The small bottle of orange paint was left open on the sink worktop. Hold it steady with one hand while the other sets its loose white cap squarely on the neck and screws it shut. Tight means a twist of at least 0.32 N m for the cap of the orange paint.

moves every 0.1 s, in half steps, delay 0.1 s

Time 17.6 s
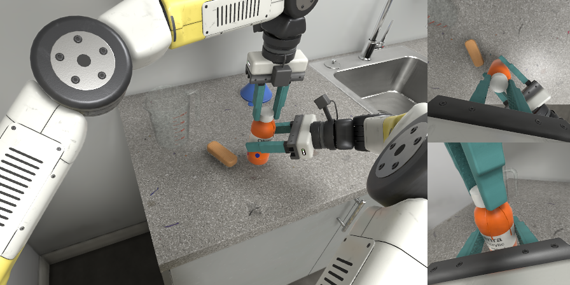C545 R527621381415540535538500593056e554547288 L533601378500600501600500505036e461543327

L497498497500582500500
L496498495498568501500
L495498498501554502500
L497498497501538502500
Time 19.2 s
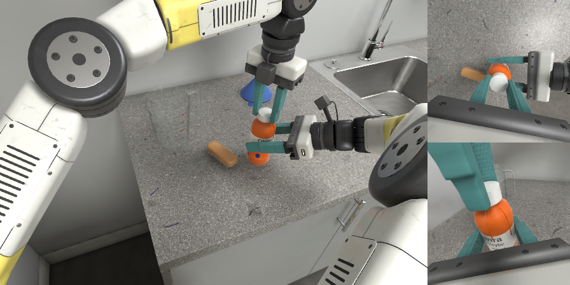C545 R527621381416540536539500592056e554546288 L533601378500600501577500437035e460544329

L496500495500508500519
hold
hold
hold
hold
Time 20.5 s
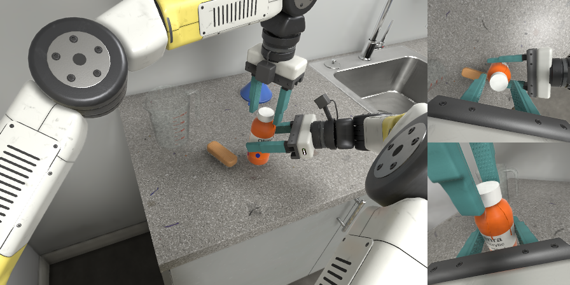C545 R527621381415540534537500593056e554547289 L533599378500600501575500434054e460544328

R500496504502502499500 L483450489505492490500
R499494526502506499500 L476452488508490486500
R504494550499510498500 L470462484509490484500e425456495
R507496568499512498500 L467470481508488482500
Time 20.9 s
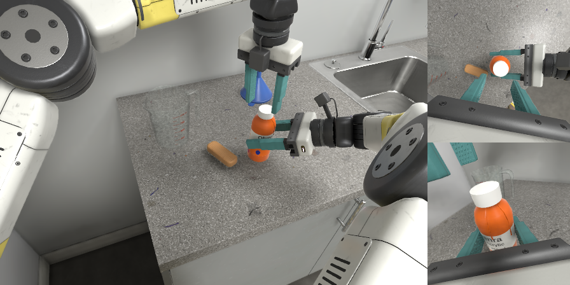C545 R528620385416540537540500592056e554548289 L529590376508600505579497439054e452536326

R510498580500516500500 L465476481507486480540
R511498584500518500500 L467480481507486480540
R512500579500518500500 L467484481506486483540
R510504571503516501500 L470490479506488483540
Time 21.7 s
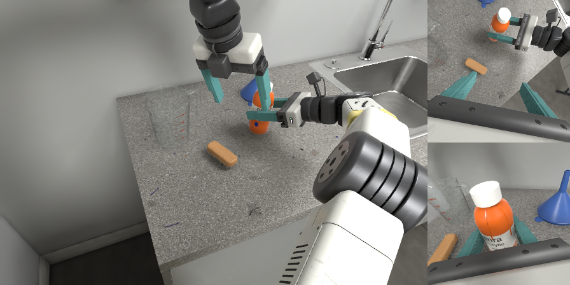C545 R533623416424540552557501582056e549566303 L517584369530594518586481453094e420518314

R502510510502504499500 L492498495
R499508503
R499506498500500500523
hold
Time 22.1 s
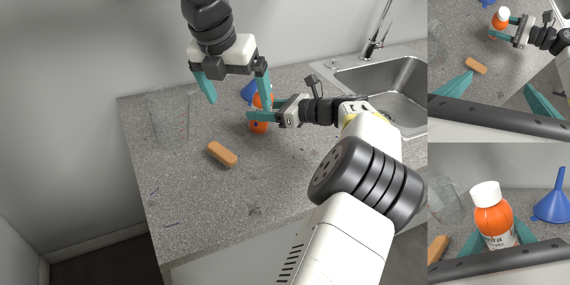C545 R533626418426540554559500581056e549570305 L516584368532593519586479454110e417517312

hold
hold
hold
hold
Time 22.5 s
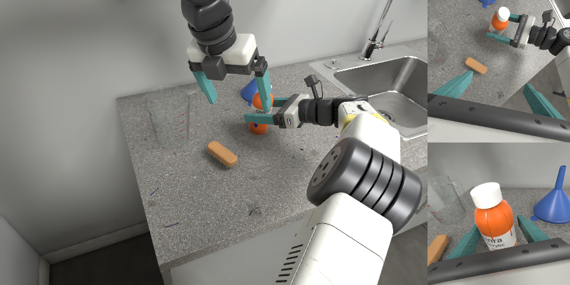C545 R533626418426540553558500581079e549571305 L516584368532593519586479454110e417517312

hold
hold
R497498499
hold
hold
R499498496
L499498498
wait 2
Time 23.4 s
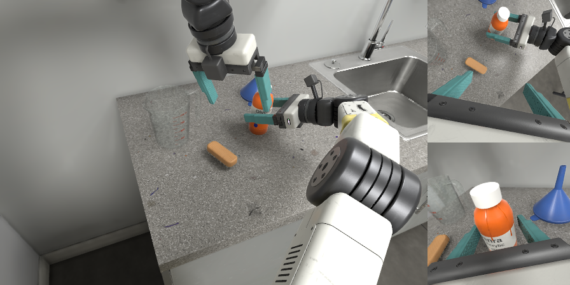C545 R533626418426540553558500581079e549571305 L516584369532593519586479454110e417517312

hold
R507494491500500500531
R517486483
R532476472
R544466464
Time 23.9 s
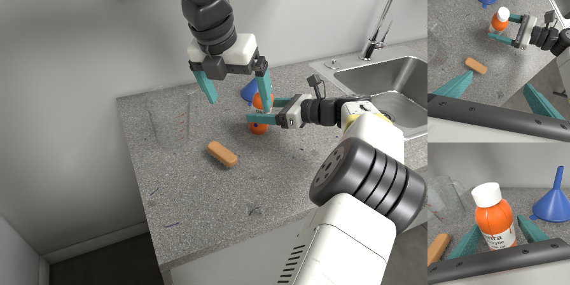C545 R535625417426540553558500581079e550570304 L516584369532593519586479454110e418517312

R552462458
R554462457
R549464461
R541470467
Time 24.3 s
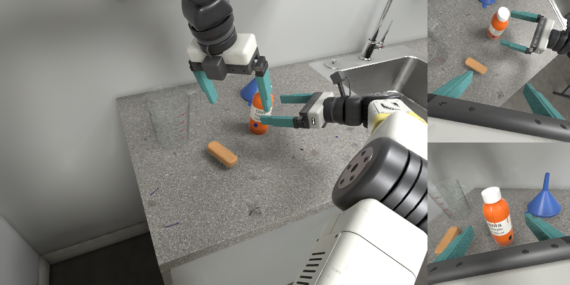C545 R546618409426540553558500581110e555564298 L516584368532593519586479454110e417517312

R528478474
R517486483
hold
hold
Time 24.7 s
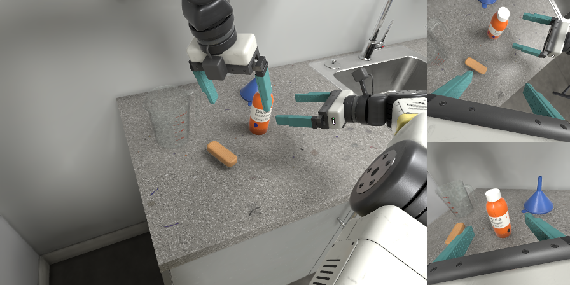C545 R553613403426540553558500581110e558562295 L516584368532593519586479454110e418517312

R497498499
hold
hold
hold
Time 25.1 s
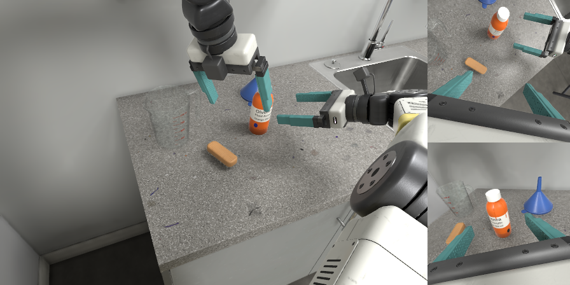C545 R554613403426540553558500581110e558563295 L517584368532593519586479454110e418517312

hold
hold
hold
hold
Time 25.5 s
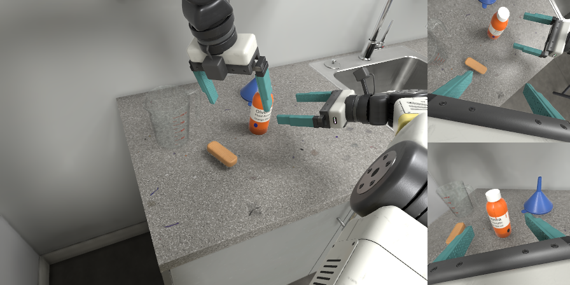C545 R554613404426540553558500581110e558563295 L517584368532593519586479454110e418517312

R499498496
done
